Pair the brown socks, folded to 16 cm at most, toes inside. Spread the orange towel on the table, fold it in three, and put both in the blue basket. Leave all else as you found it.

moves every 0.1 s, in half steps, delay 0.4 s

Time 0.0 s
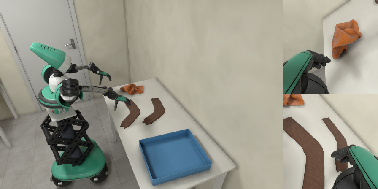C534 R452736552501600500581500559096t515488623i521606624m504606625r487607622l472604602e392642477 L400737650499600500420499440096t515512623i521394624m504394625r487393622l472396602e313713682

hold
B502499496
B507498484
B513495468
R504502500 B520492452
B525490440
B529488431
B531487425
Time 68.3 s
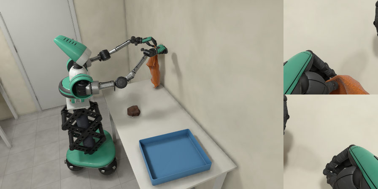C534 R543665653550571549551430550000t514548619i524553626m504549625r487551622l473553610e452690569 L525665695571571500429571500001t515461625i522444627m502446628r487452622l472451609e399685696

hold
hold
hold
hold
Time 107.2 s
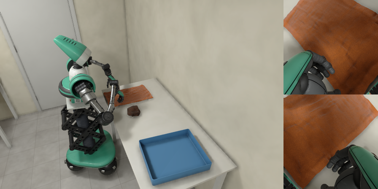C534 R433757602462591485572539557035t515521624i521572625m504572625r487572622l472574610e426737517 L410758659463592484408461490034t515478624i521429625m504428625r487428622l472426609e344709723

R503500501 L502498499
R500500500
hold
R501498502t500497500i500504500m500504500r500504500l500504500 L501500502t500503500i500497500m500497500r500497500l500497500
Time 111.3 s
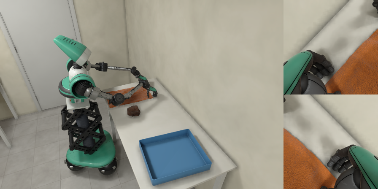C534 R514775642495600498585505552043t515517624i521575625m504576625r487576622l472578610e442727564 L494776689495600499402495480042t515482624i521425625m504425625r487424622l472422609e389719699

R494508496499500503500t500505500i500496500m500496500r500495500l500496500 L493504499499500503500t500495500i500504500m500504500r500505500l500504500
R493508494i500496500m500496500r500495500l500496500 L493504499t500496500i500503500m500504500r500505500l500504500
R493508494497500503500t501504500i500496500m500496500r500495500l500496500 L493506499t500497500i500503500m500504500r500505500l500505500
R493508494i500496500m500496500r500495500l500495500 L494506500501500502500t500497500i500503500m500504500r500505500l500505500
R493508494497500503500t501503500i500496500m500496500r500495500l500495500 L494506500t500497500i500503500m500504500r500505500l500505500
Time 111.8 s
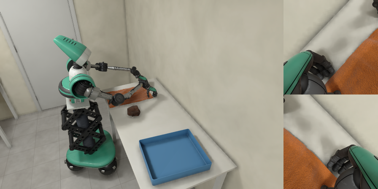C534 R514775642496600498585505552038t514520624i521573625m504572625r487572622l472576610e442728563 L493776689495600499402495480037t515479624i521428625m504428625r487428622l472425609e388719699

R493508494t500503500i500496500m500496500r500495500l500494500 L491508499499500503500t500497500i500503500m500504500r500505500l500506500
R491508495t500503500i500496500m500496500r500495500l500494500 L491508499499500503500t500497500i500503500m500504500r500505500l500506500
R491508495497500503500t500503500i500496500m500496500r500495500l501494500 L491508499500500504500t500497500i500503500m500504500r500505500l501506500
R493508494i500496500m500496500r500495500l501494500 L491508499t500497500i500503500m500504500r500505500l501506500
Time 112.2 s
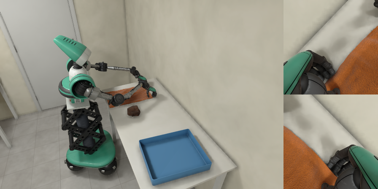C534 R513775641495600497585506552029t515525624i521570625m504568625r487566622l472571610e442728563 L492776689494600499402494480028t515475624i521431625m504433625r487434622l472431609e388719700

R493508494t500502500i500496500m500496500r500495500l500494500 L491508499i500503500m500504500r500505500l500506500
R493506494t500503500i500495500m500496500r500495500l500494500 L491508499t500498501i500503501m500504501r500505500l500506500
R493506492497500503500t500503501m500496500r500495500l500494500 L491508499500500504500t500498501i500504501m500504501r500505500l500506500
R493508494t500503501i500495500m500495500r500494500l500494500 L489508500t500497501i500505500m500505500r500505500l500506500
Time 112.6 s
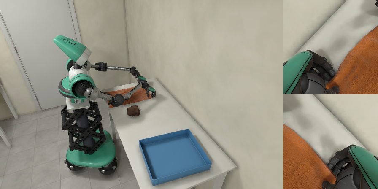C534 R511775640494600497585507552021t515529624i521567625m504563625r487560622l472564610e442729562 L491776689493600498402493481020t515471624i521434625m504437625r487440622l472438610e387719700

R493508494t500503500i500495500m500495500r500494500l500494499 L489510500t500496500i500507499m500506499r500506500l500506500
R494508496499500503500t500505500i500495500m500495500r500495500l500495499 Lt500495500i500507499m500506499r500505500
R497508497t500505500i500494500m500495500 L496508500t500495500i500505500m500506500
Rt499505500i500494500m500494500 Li500504500m500506499
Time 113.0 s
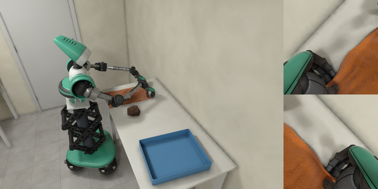C534 R510775639493600496585508552013t515532624i521562625m504558625r487554622l472556610e442729561 L490775688493600498402492481013t515467624i521436626m504442626r487446622l472445610e386720701

Rt499506500i500494500m500494500 Lt501494500i500505500m500502499
Rt499502499i500493499 Lt501498500i500506500
Ri500492498 Lt501498499i500507499
Rt500513496m501495497 Li500509498
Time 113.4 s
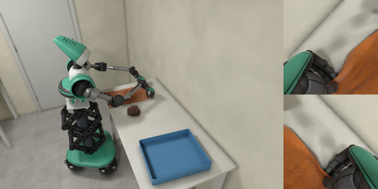C534 R509775639492600496585509552004t516536625i521558626m504553626r487547622l472550609e442729560 L488775688492600498402491481003t514463625i521443625m504447626r487452622l472451610e386720701

Rt502531488i498486494m502491495 Lt501484495i499509497m501506498
Rt505545476i497478488m502487492 Lt504467486i498516492m501510495
Rt506548471i498475486m501485491 Lt507453474i497524487m501514492
L499508503t507452471i498526486m501514492
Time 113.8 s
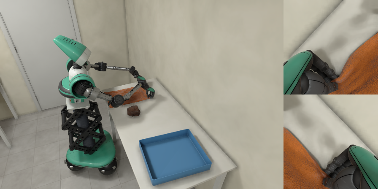C534 R509775639492600496585509552001t516535625i521552626m503549627r487547622l472549609e442729560 L488775688491600498402491481002t515463626i521446627m504446626r487453622l472451610e386720701

Rt506545472
hold
Rt506544473i498475487
hold
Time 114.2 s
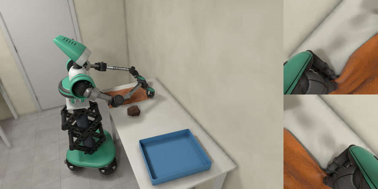C534 R509775639492600496585509552000t516539625i521552625m504549626r487547622l472549609e442729560 L488775688491600498402491481000t514461625i520446626m504447626r487453622l472451610e386720701

Li497528486
hold
hold
Lm499515492
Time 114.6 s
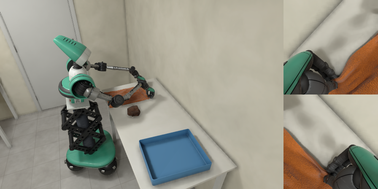C534 R509775639492600496585509552000t516541624i521553626m505549626r487547622l472549609e442729560 L488775688491600498402491481000t515460625i521446626m506447626r487453622l472451610e386720701

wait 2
R506506500 L504506505
R512502504 L511502506
R523496508 L523496510
R533488512 L531490513
R533478512 L532478515
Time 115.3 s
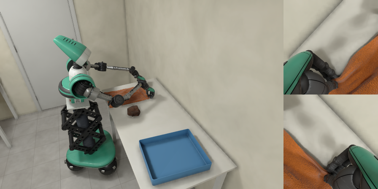C534 R509775639492600496585509552000t516542624i521553626m505549626r487547622l472549609e442729560 L488775688491600498402491481000t516460625i522446627m508447626r487453622l472451610e386720702

R524464512500500496500 L524466512501500497500
R503452501501502493500i497473486 L503454503501500493500
R480444493504502490500 L482446492503500490500
R452436483506500489500 L456438483504500490500
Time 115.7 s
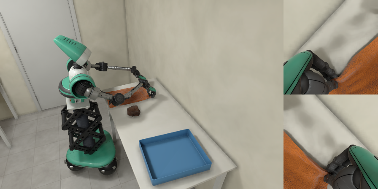C534 R513775640491599495585510552000t516542624i521553626m505549626r487547622l472549609e443727564 L492775690491600498402490481000t516460625i522446627m508447626r487453622l472451610e389718699

R433434478504500490500 L438436475504500488500
R418440473504500490500 L425442470504500488500
R410452470504500490500 L417454467504500490500e432494549
R405470468504500490500 L412470464504500490500e429494544
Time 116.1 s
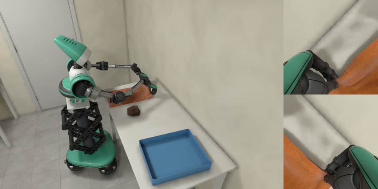C534 R515766641495600497586506551000t516542624i522553626m505549626r487547622l472549609e444725564 L494766691494600499402494481000t516460625i522446627m508447626r487453622l472451610e389716701

R402486466504498490500 L409488462503500490500
R402510466504498490500e470528432 L409510462503500490500
R405530468504500490500e465528434 L411528463502500488500
R413550471504500490500 L417548467503500490500
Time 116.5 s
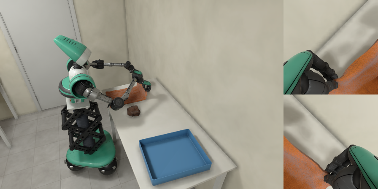C534 R500754637504600500586496551000t516542624i522553626m505548626r487547622l472549609e442731550 L481755685503600502402504480000t516460625i522446627m508447626r487453622l472451610e376716711

R420562474503500492500 L427558469503502492500
R435566479502500495500 L440564475504502494500
R448562484502500495500 L455560479502500495500
R466548490 L469548489500500496500
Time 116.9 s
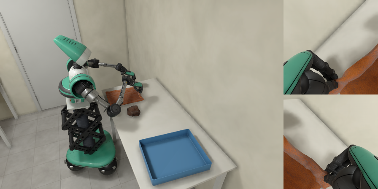C534 R482754630513599504585487551000t516542624i521553626m505548626r487547622l472549609e436736537 L463755678512599505403513480000t516460625i522446627m508447626r487453622l472451610e362717717

R480534493 L482532492
R492516497 L492516497
L497506499
R500500500
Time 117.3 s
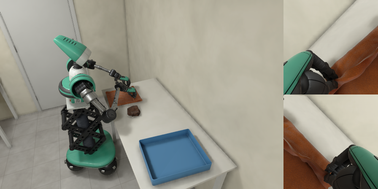C534 R469767626518598506584481551000t516542624i521553626m505548626r487547622l472549609e427742527 L451767673517598507404518481000t516460625i522446627m508447626r487453622l472451610e351721718

hold
hold
hold
hold
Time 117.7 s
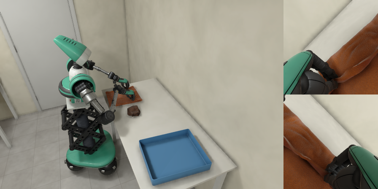C534 R466771625518598506584481551000t516542624i521553626m505548626r487547622l472549609e424743525 L448771672519598507404519481000t516460625i522446627m508447626r487453622l472451610e349722718

R503500501501500497500 L503500501
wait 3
R492494497 L493494499
R482490492 L487490495
R469488487 L477490490502500499500
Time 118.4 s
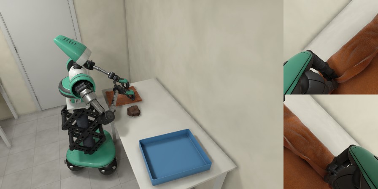C534 R466771625520598506584480551000t516542624i521553626m505548626r487547622l472549609e424743525 L449771672518598507404519481000t516460625i522446627m508447626r487453622l472451610e349722718

R462492485 L471494488
R464500486501498502500e492498481 L472502490
R472506490e496496484 L479506491501500497500e491496504
L489508494
R493502499
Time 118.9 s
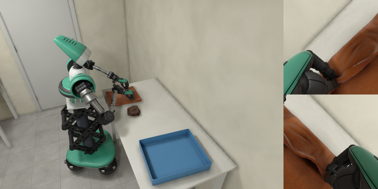C534 R463770624520598506584480551000t516542624i521553626m505548626r487547622l472549609e423743524 L446770672519598507404520481000t516460625i522446627m508447626r487453622l472451610e348721718

L500500500
R500500500
hold
hold
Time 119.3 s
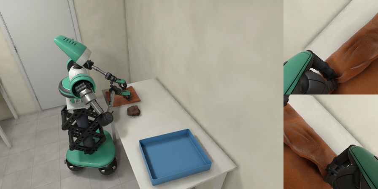C534 R457770622519598507583480551000t516542624i521553626m505548626r487547622l472549609e422743521 L442770670520598508404521481000t516460625i522446627m508447626r487453622l472451610e345721719

L500500500
Rt504537478i497477488m500489493r500503500l500502501 Lt505460476i497524488m497513492r500498500l499498500
Rt501515492i499495496m499504498r500508500l498511502 Lt502482491i498505497m497500497r500492500l497489501
Rt499486500i499515500m498524502r498527502l499522501 Lt500512499i499486499m498486499r498473502l498478501
